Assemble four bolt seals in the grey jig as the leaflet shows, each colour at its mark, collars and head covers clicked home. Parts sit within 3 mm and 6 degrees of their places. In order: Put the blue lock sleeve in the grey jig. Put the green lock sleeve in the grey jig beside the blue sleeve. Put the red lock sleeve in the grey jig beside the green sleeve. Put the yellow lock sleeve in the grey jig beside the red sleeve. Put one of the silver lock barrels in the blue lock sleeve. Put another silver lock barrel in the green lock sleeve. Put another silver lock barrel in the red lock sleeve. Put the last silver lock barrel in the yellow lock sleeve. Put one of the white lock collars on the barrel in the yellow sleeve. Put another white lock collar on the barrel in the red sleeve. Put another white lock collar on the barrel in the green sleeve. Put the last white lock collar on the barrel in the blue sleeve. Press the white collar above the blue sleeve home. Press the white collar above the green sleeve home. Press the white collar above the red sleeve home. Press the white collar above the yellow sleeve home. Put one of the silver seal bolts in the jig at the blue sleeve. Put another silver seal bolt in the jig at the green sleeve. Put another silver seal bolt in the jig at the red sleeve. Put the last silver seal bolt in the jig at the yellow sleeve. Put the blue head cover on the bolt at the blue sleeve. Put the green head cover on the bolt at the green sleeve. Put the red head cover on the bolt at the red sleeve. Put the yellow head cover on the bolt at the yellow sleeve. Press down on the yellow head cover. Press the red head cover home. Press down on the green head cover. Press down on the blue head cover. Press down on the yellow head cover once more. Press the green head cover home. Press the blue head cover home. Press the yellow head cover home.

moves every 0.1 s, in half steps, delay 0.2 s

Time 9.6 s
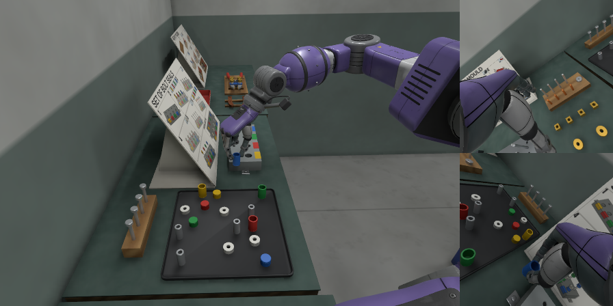C533 R502610421498600499410498456008t515530624i515561625m506544563r490542556e592551459 L524573274500600500600500501096t515512623i521394624m504394625r487393622e587546212

R513500609500522500500
R513500609500522500500
R515500607502522499500
R515500607502522499500
R513502606500522500500
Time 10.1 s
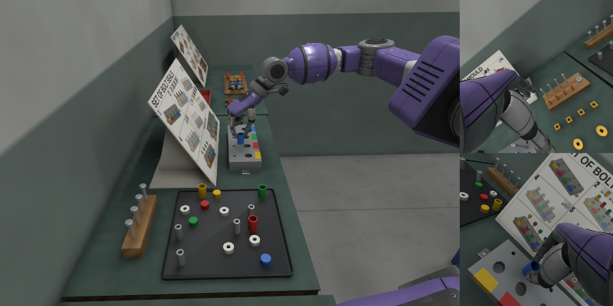C533 R506610451498600499403498476008t515530624i515561625m506545563r490542556e603554461 L524573274500600500600500501096t515512623i521394624m504394625r487393622e587546212

R511506598500520500500
R510512576503516501500
R507518552503512501500
R504512526
R500504507
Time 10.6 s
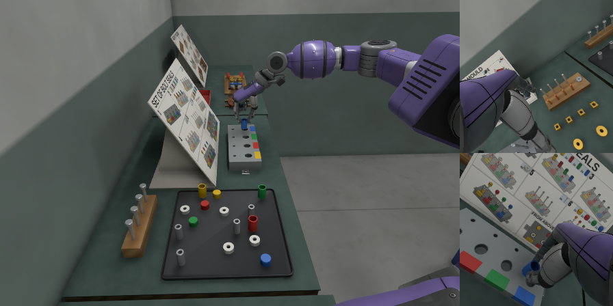C533 R509611478498600499400498495008t515530624i515561625m506545563r490542556e605555461 L524573274500600500600500501096t515512623i521394624m504394625r487393622e587546212

hold
hold
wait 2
R500502500
R500506500499500498500
R500510500
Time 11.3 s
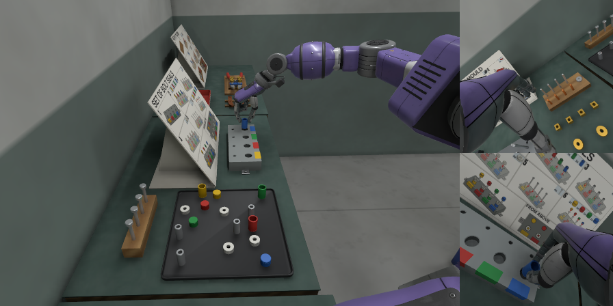C533 R510613481498600500400498497008t515530624i515561625m506545563r490542556e604555461 L524573274500600500600500501096t515512623i521394624m504394625r487393622e587546212

R500514500
R500518500
R500520500
R500514500
hold
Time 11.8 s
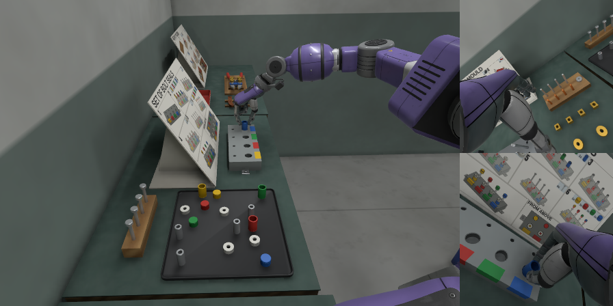C533 R510616481499600500400499497008t515530624i515561625m506545563r490542556e603555461 L524573274500600500600500501096t515512623i521394624m504394625r487393622e587546212

hold
hold
Rt501506499i501495499
R500502500t500499500i500499500
Ri500501500
Rt500498500i500501500
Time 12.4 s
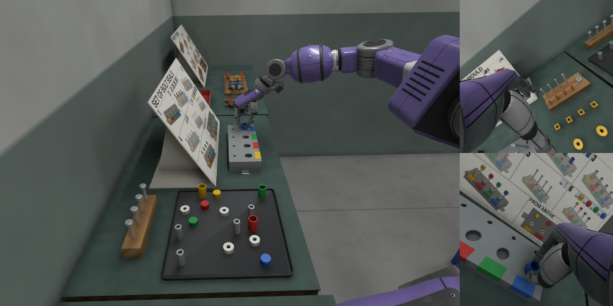C533 R510618481499600500400499497008t515530624i515562626m506545563r490542556e603555461 L524573274500600500600500501096t515512623i521394624m504394625r487393622e587546212

R500500500t500498500i500502500
R500494500t500497500i500503500
R501472497t500493500i500508500m500500502r500499504
R502454487t500495500m500499507r500498506
R505458453500498500500m500500506r500498506
